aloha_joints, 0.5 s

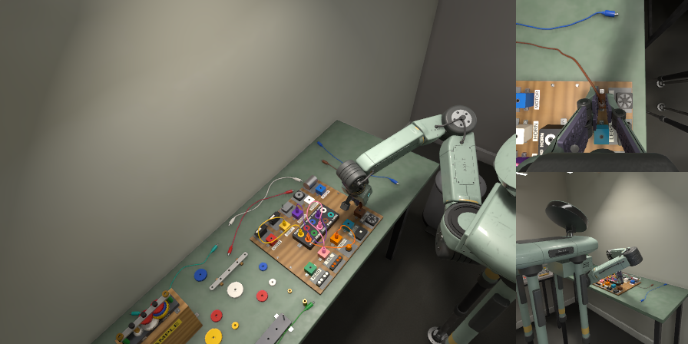R joints 63 116 -79 132 -71 101 -21, 557 -38 92, -1 -37 -93, -100 0 0, 11. Torso joints 583. Base. Camera 208 680 1129, 53 -42 -73, -72 -68 -14
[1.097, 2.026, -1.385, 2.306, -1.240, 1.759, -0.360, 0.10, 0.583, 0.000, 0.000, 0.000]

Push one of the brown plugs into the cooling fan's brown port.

[1.060, 2.024, -1.447, 2.323, -1.280, 1.741, -0.315, 0.05, 0.583, 0.000, 0.000, 0.000]
